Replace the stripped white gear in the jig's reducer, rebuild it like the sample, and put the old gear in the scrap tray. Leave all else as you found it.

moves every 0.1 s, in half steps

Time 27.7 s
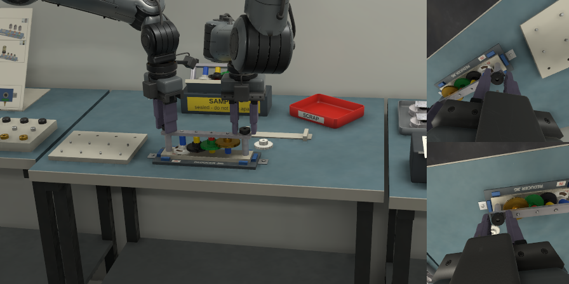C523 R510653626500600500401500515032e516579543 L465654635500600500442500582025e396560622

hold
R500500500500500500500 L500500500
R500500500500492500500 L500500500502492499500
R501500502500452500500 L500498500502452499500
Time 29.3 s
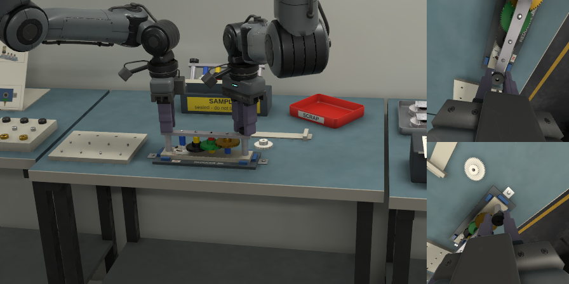C523 R510653626500600500573500431024e531580540 L466653636501600500501500400024e401577590

R500500500500386500500e524498523 L496498500498386501500
R500500500500386500500 L496500500498388501500
R502500499499386498500 L496500500498386501500
R502500499500388500500 L497498499501386502500
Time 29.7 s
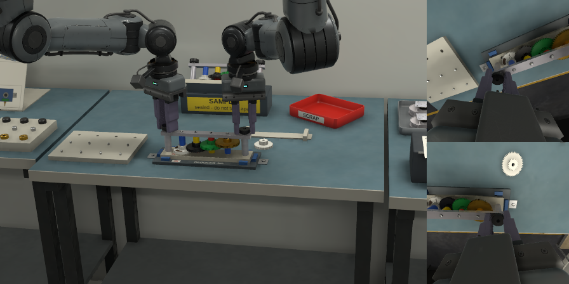C523 R510653626500600500599500512024e536579545 L466653636500600500577500437024e404579578

R502500499500388500500 L497498499501388502500
R503500501499386498500 L499498498500386500500
R503500501499386498500e547486553 L499500498500386500500
R503500501500388500500 L499500498500386500500
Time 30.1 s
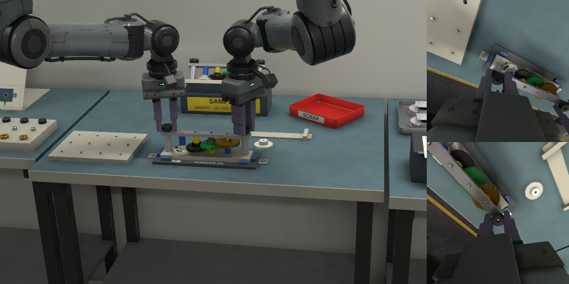C523 R510653626500600501555500583024e545577554 L465653636500600500598499518024e406580570

R503500501500388500500 L502498499498386501500
R503500501499388498500 L502498499498388501500
R503500501499388498500 L502498499501388502500
R503500501500386500500 L502498499501388502500
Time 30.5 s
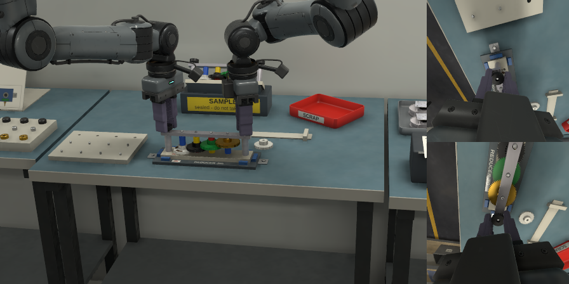C523 R510653626500600500472500596024e555572565 L465653636500600500549500587024e409580567

R503500501500386500500 L502498499500388500500
R501500502500388500500 L503498501500388500500
R501500502500386500500 L501498502500386500500
R501500502501386502500e522474531 L501498502500386500500e526498500
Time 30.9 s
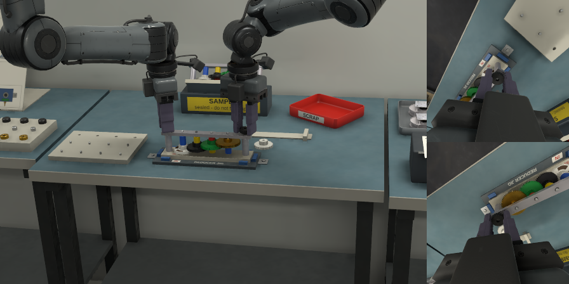C523 R511653626500600499409500541024e562565575 L465653635500600500466500594024e415580565

R500500500501386502500 L501498502500386500500
R498500501500386500500 L501500502500388500500
R500500500500396500500 L501498502500396500500
R501500502501436502500 L499498503500436500500
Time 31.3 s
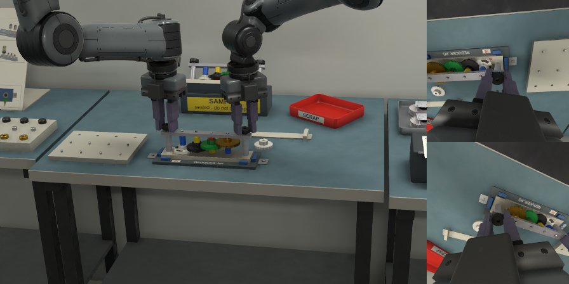C523 R511653626500600500409500459024e566559582 L465653635500600500407500537024e423579565

R500500500501476502500 L499498503500478500500
R500500500500496500500
hold
R500500500500502500510 L499498503500502500510
R500500500500502500508 L499498503500502500508
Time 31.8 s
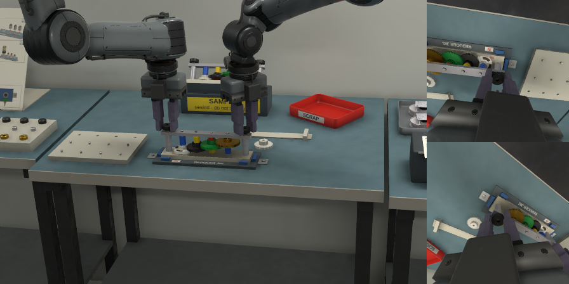C523 R511653626500600500414500449024e567559582 L465653635500600500404500527024e425578565

hold
hold
R499500503500508500500 L500500500500510500500
R498500501500548500500 L500502500500550500500
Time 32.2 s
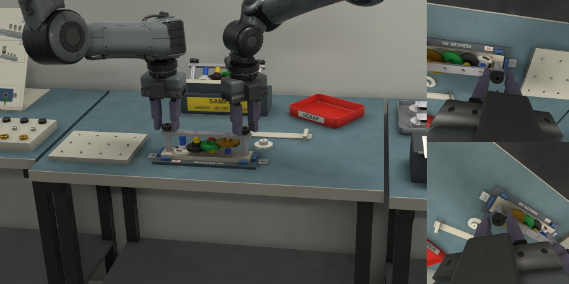C523 R511653625500600500413500450032e567559582 L465653636500600500404500528032e424578566

R498498501500592500500 L500502500500592500500e453508500
R497500499500610500500 L499500498500610500500
R498500501500614500500 L499498498500614500500
R503500501500614500500e476532461 L502500499499614498500
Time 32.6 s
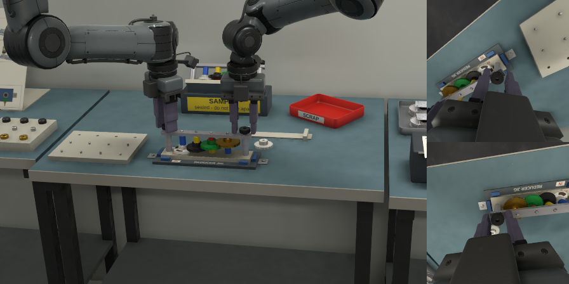C523 R510653626500600500404500527032e563564576 L465653636499600500452499588032e415580566

R502500499500614500500 L500500500499612498500
R499502498500614500500 L500500500499612498500
R500500500499614498500 L500500500500612500500
R500500500499614498500 L500500500500614500500
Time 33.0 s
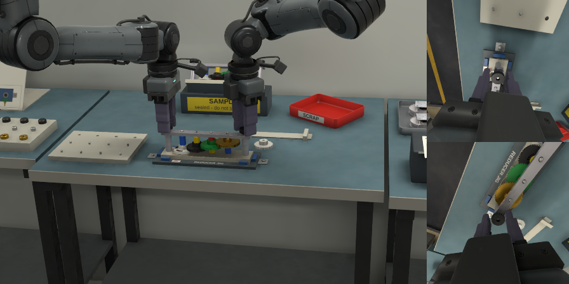C523 R511653626500600500458500591032e557571567 L465653635499600500536500593032e409580567

R498500501500614500500e457528453 L498500501499614498500
R498500501502612499500 L500500500499612498500
R500500500502612499500 L502500499500612500500
R500500500500614500500 L500500500500614500500
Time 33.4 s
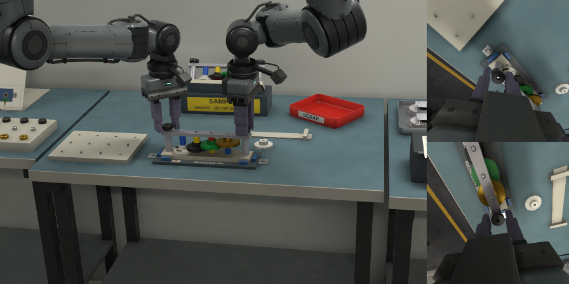C523 R510653626500600500543500590032e548576557 L465653635499600500595500532032e406580570

R500500500500614500500 L501500502499614498500
R500500500500612500500 L500500500499612498500e493498530
R500500500500612500500 L500500500500612500500
R499498503502612499500 L498500501500612500500
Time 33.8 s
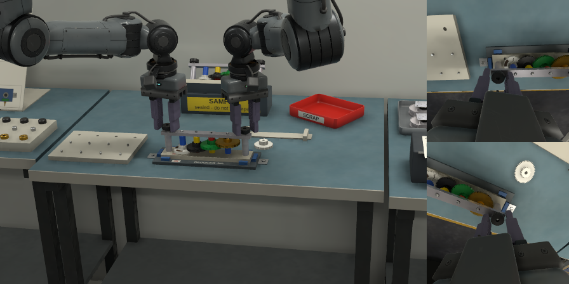C523 R511653626499600500597501525032e537579547 L465653636500600501586500448032e404580576

R500500500501612497500 L502500499498612501500
R500500500500612500500 L502500499498614501500
R501500502500612500500 L501500502500614500500
R500500500500612500500 L500500500500612500500
